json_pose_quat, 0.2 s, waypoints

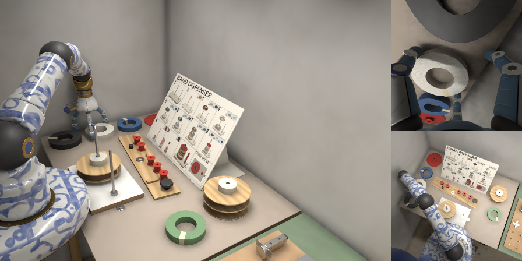R 384 511 19, 3 -4 -100, 22 97 -3, 129, tips 0 -78 146, 57 33 147, -63 38 146. Base. Camera 55 -776 676, 50 74 -46, 84 -54 4
{"arm": {"position": [0.384, 0.511, 0.019], "rotation": [0.019, 0.113, 0.993, -0.019], "gripper": 0.129, "thumb": [0.000, -0.078, 0.146], "index": [0.057, 0.033, 0.147], "middle": [-0.063, 0.038, 0.146]}, "base": [0.000, 0.000, 0.000]}

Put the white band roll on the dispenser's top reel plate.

{"arm": {"position": [0.384, 0.512, 0.019], "rotation": [0.018, 0.117, 0.993, -0.018], "gripper": 0.118, "thumb": [0.000, -0.069, 0.149], "index": [0.052, 0.030, 0.149], "middle": [-0.055, 0.031, 0.149]}}
